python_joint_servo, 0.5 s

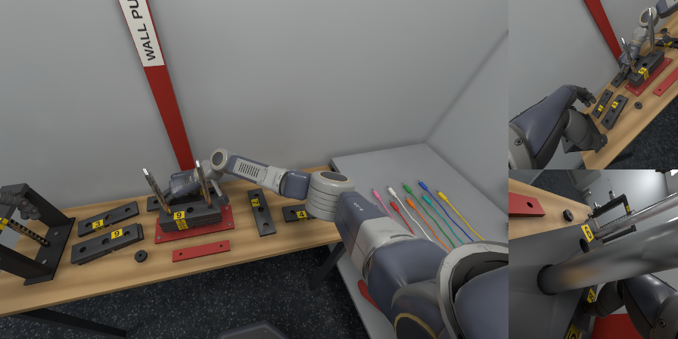R joints 1 62 -78 42 113 -42 -98, 584 136 802, 35 29 -89, -25 95 21, 62, tips 13 11 124, 24 88 125, 7 88 125, -10 40 66, -21 39 59. L joints 106 97 -74 116 106 -64 -4, 371 371 1052, 0 -1 -100, -97 26 0, 67, tips 15 -5 124, 24 -88 126, 6 -88 125, -9 -40 66, -22 -39 60. Torso joints 557. Base. Head -12 48. Camera 109 -14 1417, 66 -15 -74, -22 -98 0
right.servo_j([0.024, 1.076, -1.363, 0.732, 1.971, -0.738, -1.709])
right.gripper.move(0.062)
right.move_thumb(0.013, 0.011, 0.124)
right.move_index(0.024, 0.088, 0.125)
right.move_middle(0.007, 0.088, 0.125)
right.move_ring(-0.010, 0.040, 0.066)
right.move_little(-0.021, 0.039, 0.059)
left.servo_j([1.855, 1.686, -1.295, 2.016, 1.843, -1.117, -0.066])
left.gripper.move(0.067)
left.move_thumb(0.015, -0.005, 0.124)
left.move_index(0.024, -0.088, 0.126)
left.move_middle(0.006, -0.088, 0.125)
left.move_ring(-0.009, -0.040, 0.066)
left.move_little(-0.022, -0.039, 0.060)
torso.move(0.557)
base.move(0.000, 0.000, 0.000)
head.move(-0.217, 0.833)

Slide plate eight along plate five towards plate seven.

right.servo_j([0.176, 1.055, -1.401, 0.829, 1.974, -0.780, -1.739])
right.gripper.move(0.074)
right.move_thumb(0.017, 0.000, 0.124)
right.move_index(0.024, 0.089, 0.125)
right.move_little(-0.021, 0.039, 0.060)
left.servo_j([1.854, 1.688, -1.293, 2.017, 1.844, -1.118, -0.064])
left.gripper.move(0.068)
left.move_little(-0.021, -0.039, 0.059)
